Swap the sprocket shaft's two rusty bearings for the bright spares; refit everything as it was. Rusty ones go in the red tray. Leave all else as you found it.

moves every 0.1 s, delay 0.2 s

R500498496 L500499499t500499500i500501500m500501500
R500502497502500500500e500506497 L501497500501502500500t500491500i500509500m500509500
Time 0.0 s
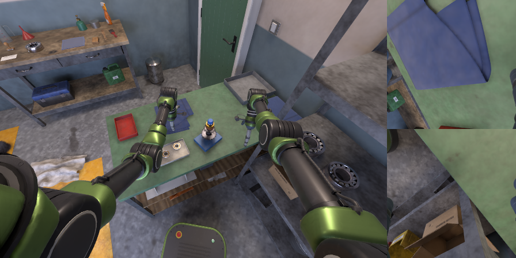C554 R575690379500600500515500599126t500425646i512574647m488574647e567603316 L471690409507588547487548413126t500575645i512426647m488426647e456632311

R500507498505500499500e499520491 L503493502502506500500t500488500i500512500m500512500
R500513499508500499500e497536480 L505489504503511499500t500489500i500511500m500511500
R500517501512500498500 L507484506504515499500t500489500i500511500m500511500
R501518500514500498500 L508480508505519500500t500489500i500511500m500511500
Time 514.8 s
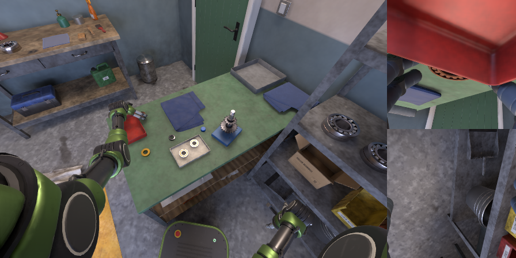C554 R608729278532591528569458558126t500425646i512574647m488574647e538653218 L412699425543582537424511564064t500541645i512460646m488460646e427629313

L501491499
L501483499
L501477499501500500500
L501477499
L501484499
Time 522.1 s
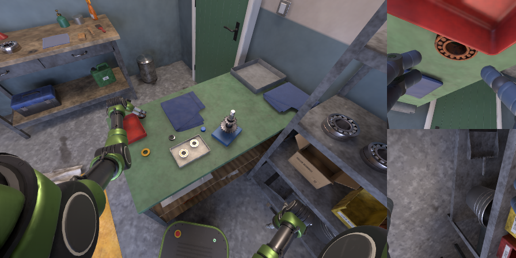C554 R608729278532591528569458558126t500425646i512574647m488574647e538653217 L412691425543582537423511563064t500541645i512460646m488460646e428631311

L501510499501501501500
L501515499
L500516499
L500514499
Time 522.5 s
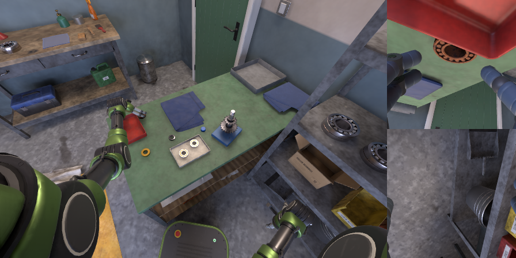C554 R608729278532591528569458558126t500425646i512574647m488574647e538653218 L412695425543582537424510564064t500541645i512460646m488460646e427631311

L500512499
hold
hold
hold
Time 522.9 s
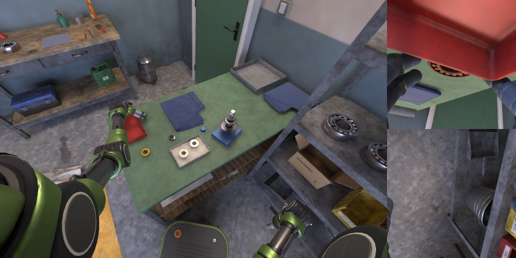C554 R608729278532591528569458558126t500425646i512574647m488574647e538653218 L412699425543582537424510564064t500541645i512460646m488460646e427629312

hold
L501491499
L501483499t500501500
L501478499
L501478498
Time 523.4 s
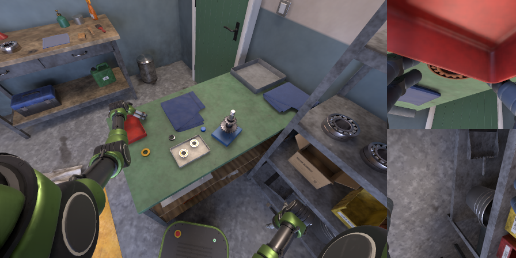C554 R608729278532591528569458558126t500425646i512574647m488574647e538653217 L412696425543582538424510564064t500541645i512460646m488460646e427630312

L500484498
hold
L500496499
hold
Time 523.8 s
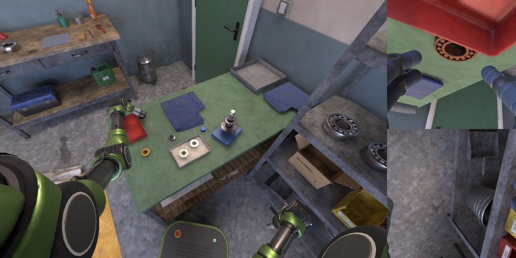C554 R608729278532591528569458558126t500425646i512574647m488574647e538653218 L412692425543582538424510564065t500542645i512460646m488460646e428631311

hold
L501504499
L501510499500500499500
L501515498
L500516499
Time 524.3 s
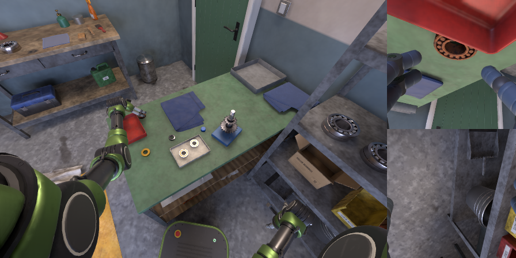C554 R608729278532591528569458558126t500425646i512574647m488574647e538653218 L412692425543582538424510564065t500542645i512460646m488460646e428631311

L500514498
L500511499
L500507498
hold
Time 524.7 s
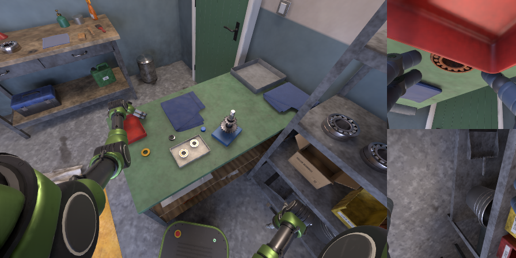C554 R608729278532591528569458558126t500425646i512574647m488574647e538653217 L412698424544582537424511564065t500542645i512460646m488460646e427630312

hold
hold
L501491499
L501483499t500499500
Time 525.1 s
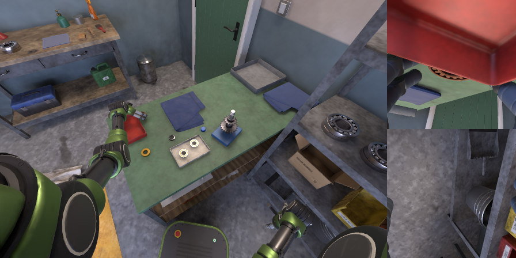C554 R608729278532591528569458558126t500425646i512574647m488574647e538653218 L412699424543582538424511564065t500542645i512460646m488460646e427630312

L501477499
L501478499
L500484499
hold
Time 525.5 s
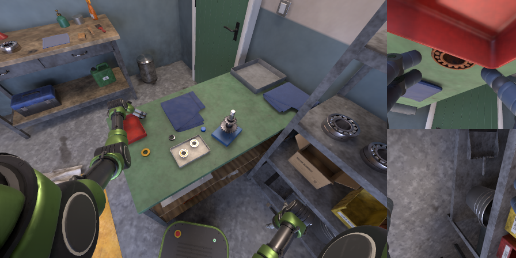C554 R608729278532591528569458558126t500425646i512574647m488574647e538653218 L412693424543582538424511564064t500541645i512460646m488460646e427631311

L500496499
hold
hold
hold
L501505499
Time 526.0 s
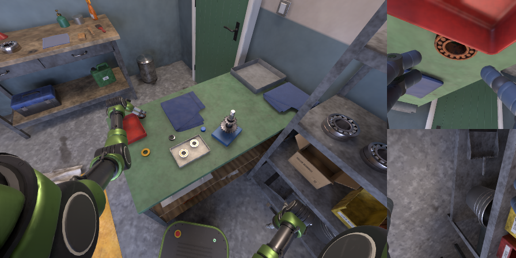C554 R608729278532591528569458558126t500425646i512574647m488574647e538653218 L412691424543582537424511564064t500541645i512460646m488460646e427631311

L501511499
L501515500
L501516500
L501514499
L500511498
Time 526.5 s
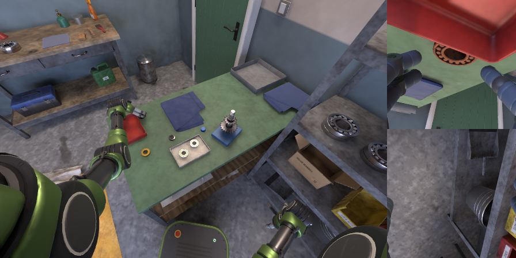C554 R608729278532591528569458558126t500425646i512574647m488574647e538653218 L412696425544582537424511564064t500541645i512460646m488460646e427630312

L500506498
hold
hold
Lt500501500
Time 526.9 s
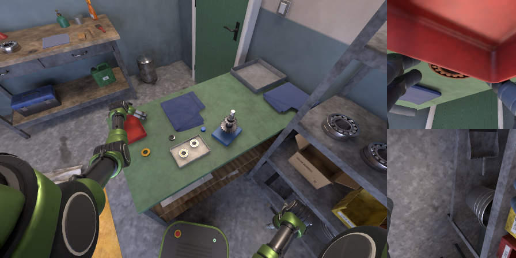C554 R608729278532591528569458558126t500425646i512574647m488574647e538653218 L412699425543582538424511564064t500541645i512460646m488460646e427629312

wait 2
L501491499
L501483499
L501478500
L500478499
